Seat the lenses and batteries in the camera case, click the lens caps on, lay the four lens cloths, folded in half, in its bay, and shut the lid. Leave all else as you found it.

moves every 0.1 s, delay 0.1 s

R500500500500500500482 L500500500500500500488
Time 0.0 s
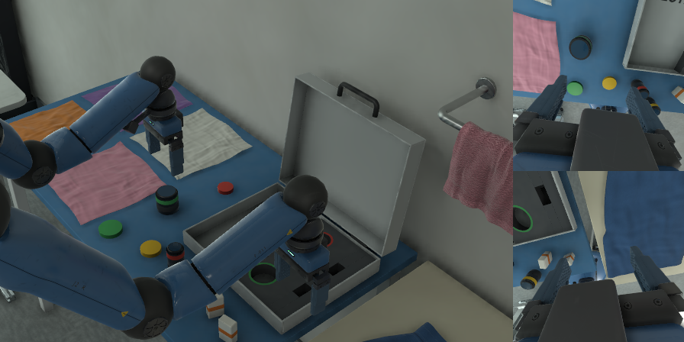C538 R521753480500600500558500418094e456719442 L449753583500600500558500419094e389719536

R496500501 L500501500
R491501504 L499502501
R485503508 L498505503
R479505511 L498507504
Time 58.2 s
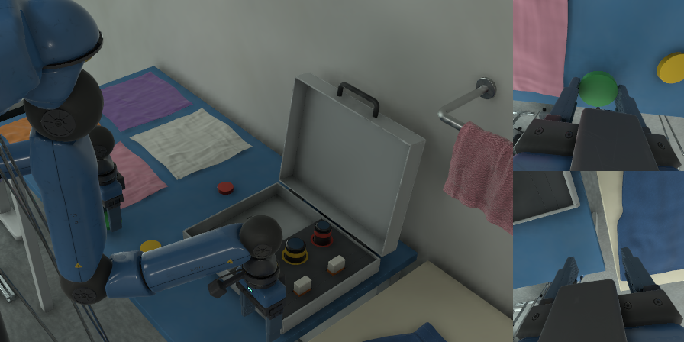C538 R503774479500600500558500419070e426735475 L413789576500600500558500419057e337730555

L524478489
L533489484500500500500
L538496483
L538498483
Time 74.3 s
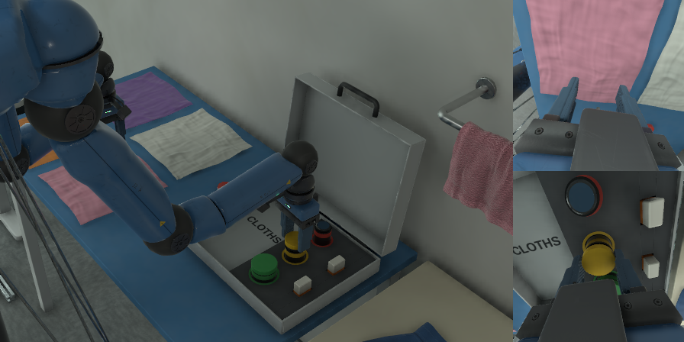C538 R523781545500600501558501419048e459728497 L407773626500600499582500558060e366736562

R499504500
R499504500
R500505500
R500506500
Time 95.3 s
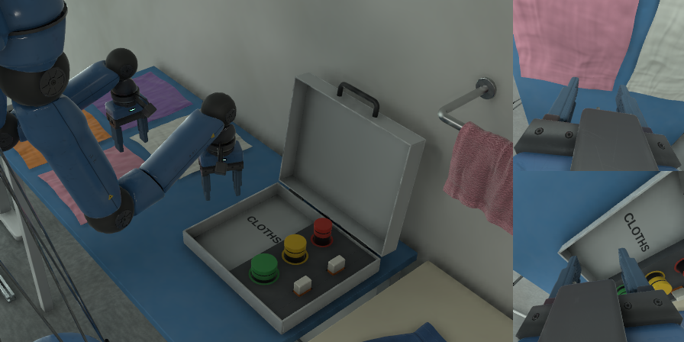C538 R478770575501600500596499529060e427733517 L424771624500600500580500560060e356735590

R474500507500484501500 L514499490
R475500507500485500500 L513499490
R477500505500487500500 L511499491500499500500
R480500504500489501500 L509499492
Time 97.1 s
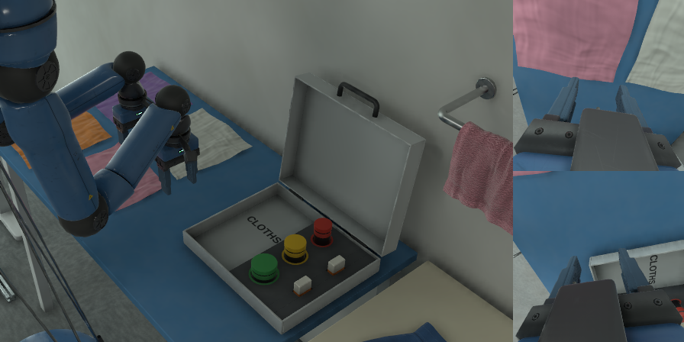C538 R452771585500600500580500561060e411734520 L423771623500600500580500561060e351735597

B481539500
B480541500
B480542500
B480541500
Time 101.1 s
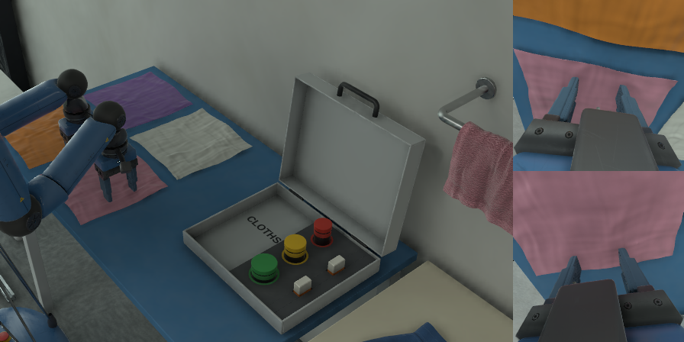C538 R415797605500600499579500561060e374754538 L386797643500600500579500561060e313755616

R500512501 L499512500
R500508501 L499509500
R500504500
hold
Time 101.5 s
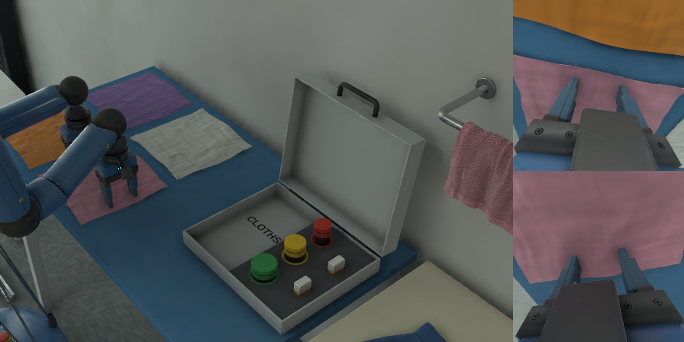C538 R415800605500600500579500561060e374754538 L386800643500600500579500561060e312755615

L500503500
hold
R500502500500500500497 L500503500500500500497
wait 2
R500502500500500500496
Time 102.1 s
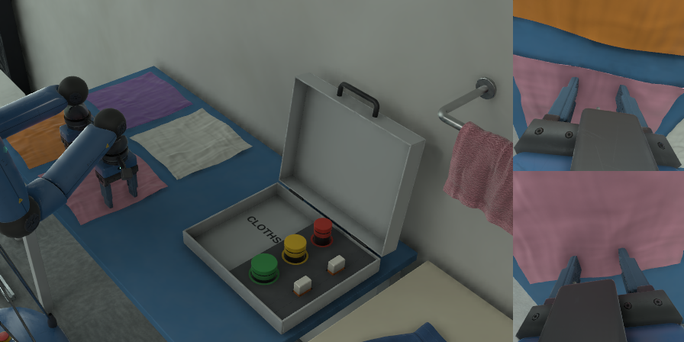C538 R415800605500600500579500561060e374754538 L386800643500600500579500561058e312755615

L500503500500500500497
R500502500500500500497
L500503500500500500497
R500502500500500500497
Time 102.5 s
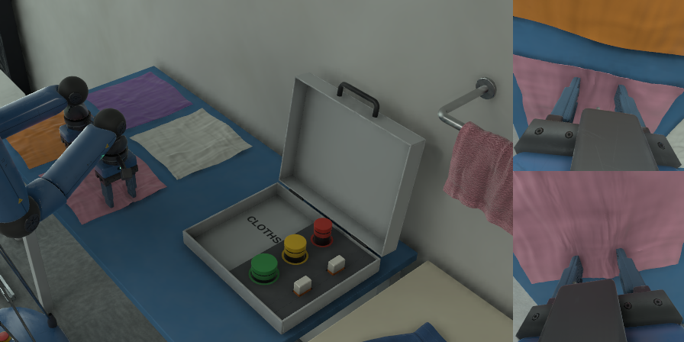C538 R415800605500600500579500562054e374754538 L386800643500600500579500561053e312755615

L500503500500500500497
R501502500500500500497
L500503500500500500497
R501502500500500500497
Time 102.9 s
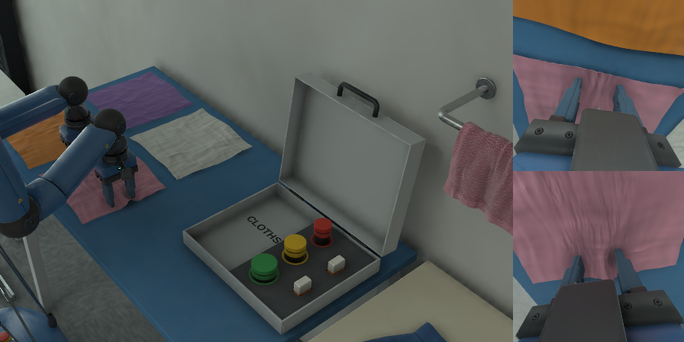C538 R415800605500600500579500562049e374754538 L386800643500600500579500561048e312755615

L500503501500500500497
R500502500500500500497
L500503500500500500497
R501502500500500500497
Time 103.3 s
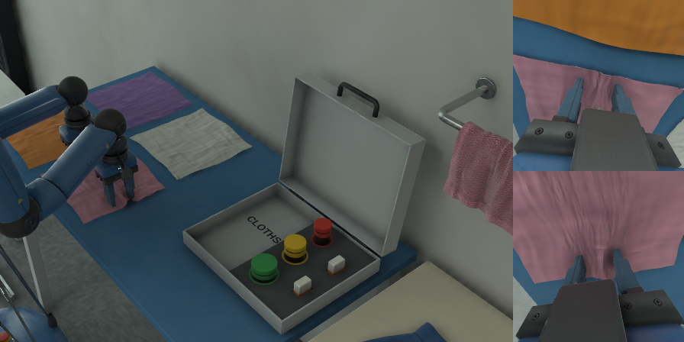C538 R415800605500600500579500562044e374754538 L386800643500600500579500561044e312755615

L500503501500500500497
R500502500500500500497
L501503500500500500497
R501502500500500500497
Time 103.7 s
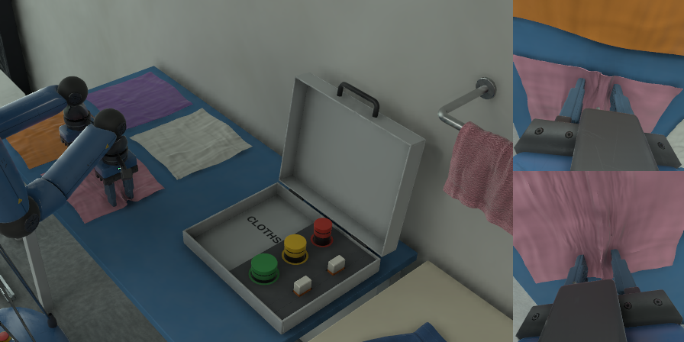C538 R415800605500600500579500562039e374754538 L386800643500600500579500561039e312755615

L500503501500500500497
R501502500500501500497
L500503500500500500497
R500502500500500500497
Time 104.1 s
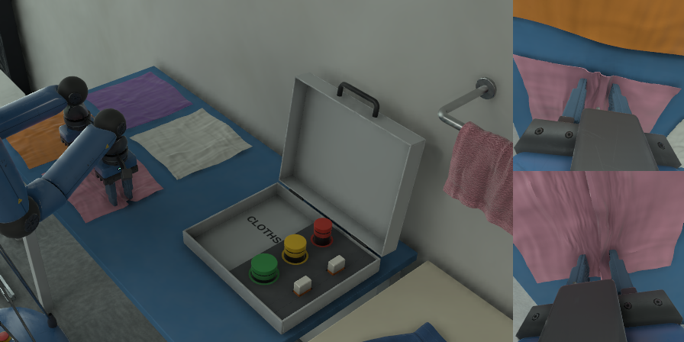C538 R415800605500600500579500561034e374754538 L386800643500600500579500561034e312755615

L500503501500500500497
R501502500499500500497
L501503501500500500497
R500502500500500500497
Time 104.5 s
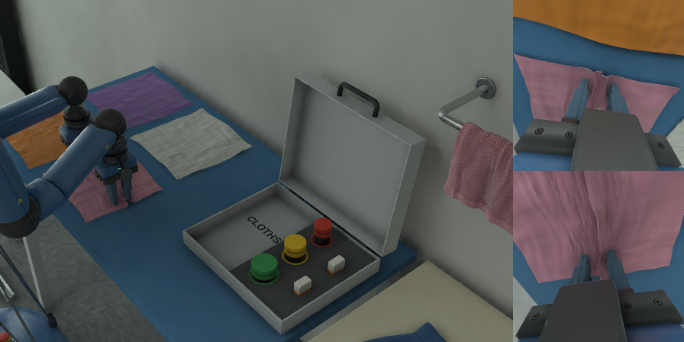C538 R415800605500600500579500561028e374754538 L386800643500600500579500561029e312755615

L500503500500500500497
R500502500500500500497
L500503500500500500497
R500502500500500500497
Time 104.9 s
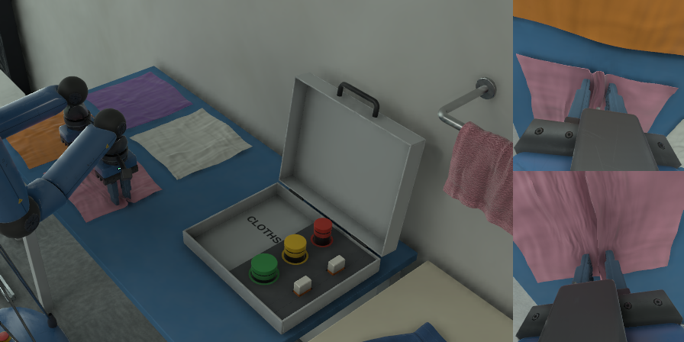C538 R415800605500600500579500561023e374754538 L386800643500600500579500561025e312755615

L500503501500500500497
R501502500500500500497
L501503501500500500497
R500502500500500500497
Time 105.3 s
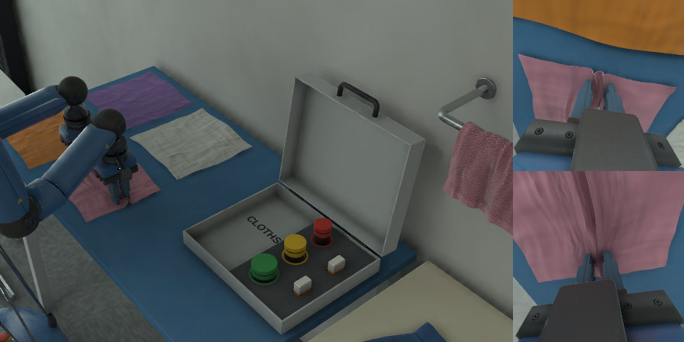C538 R415800605500600500579500561018e374754538 L386800643500600500579500561020e312755615

L500503501500500500497
R501502500499500500497
L500503500500500500497
R501502500500500500497
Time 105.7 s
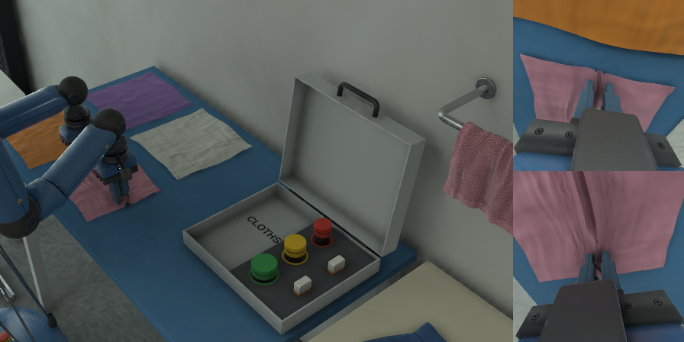C538 R415800605500600500579500562013e374754538 L386800643500600500579500561015e312755615

L500503501500500500497
R500502500500500500497
L500503500500500501497
R500502500500500500497
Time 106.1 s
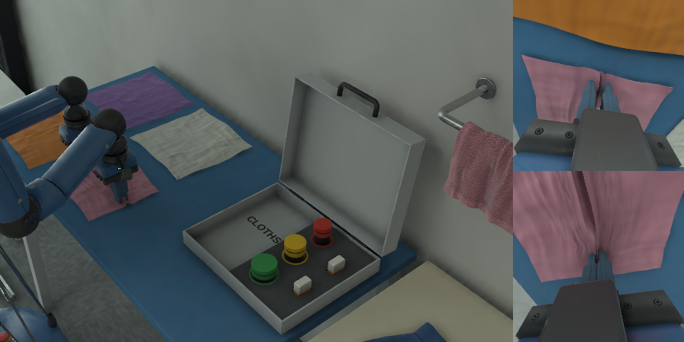C538 R415800605500600500579500562004e374754538 L386800643500600500579500561011e312755615

hold
hold
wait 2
R500502500499501500508
R500502500499501500504 L500503501500500500496
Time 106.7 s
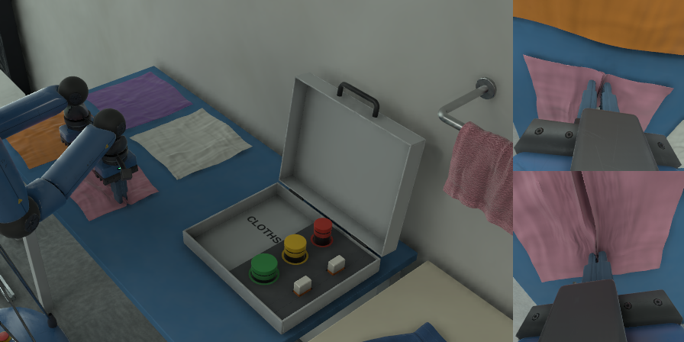C538 R415800605500600500579499562003e374754538 L386800643500600500579500561011e312755615

R500502500500500501500
hold
R501502500500500500500 L500503501500500500504
L500503500500500500504
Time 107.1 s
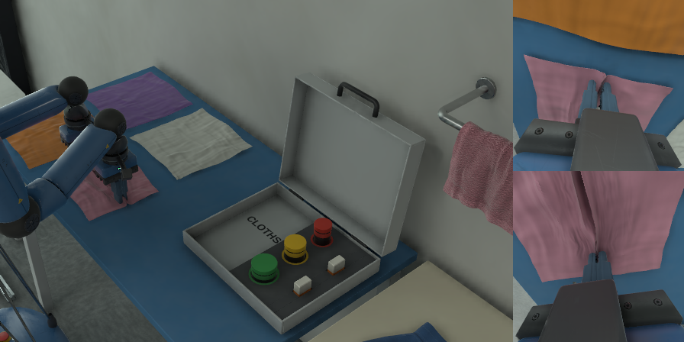C538 R415800605500600500579500561003e374754538 L386800643500600500579500561009e312755615

hold
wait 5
R500499500 L500499501
R500495500501500499500 L500495501501500499500
R501490499501500498500 L500490500502500498500
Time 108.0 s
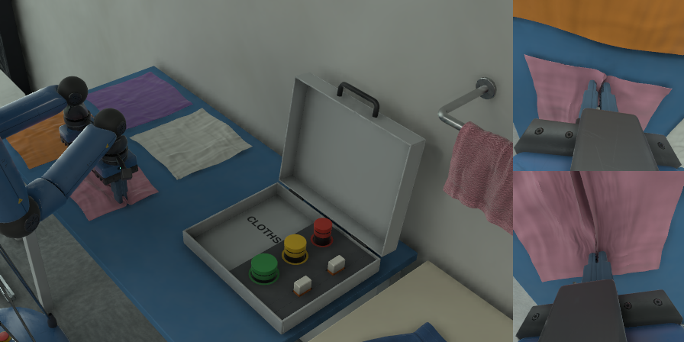C538 R415800605500600500579500561003e374754538 L386800643500600500579500561008e311755615

R500485499502500497500 L500486500502500498504
R499481499502500497500 L500481500502500497504
R500479499502500497500 L500478500503500497500
R501478500503500496500 L499478500503500497500
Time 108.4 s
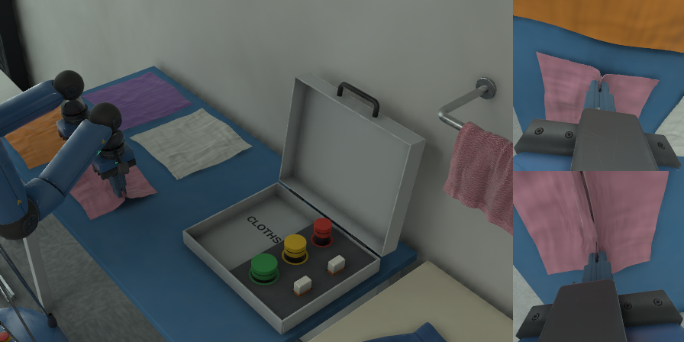C538 R415793605504600503579494561003e373754537 L386793643505600503579494561003e310755615

R500478500503500496500 L500478500503500497500
R500478500503500496500 L500478500503500496500
R501478500503500496500 L500478500503500496500
R501479501503500496500 L501480501503500496500
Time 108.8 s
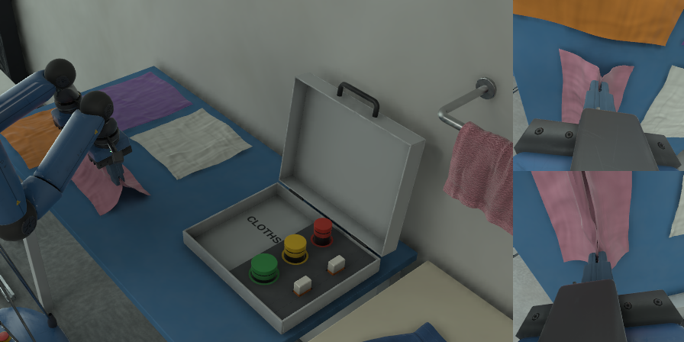C538 R415783605511599508578487561003e372755536 L386783643511599508578487561003e310755614

R502480502503500496500 L502481502504500496500
R504482503504500495500 L504482503504500495500
R505484504505500494500 L505483504505500494500
R506485504505500494500 L506485504505500494500
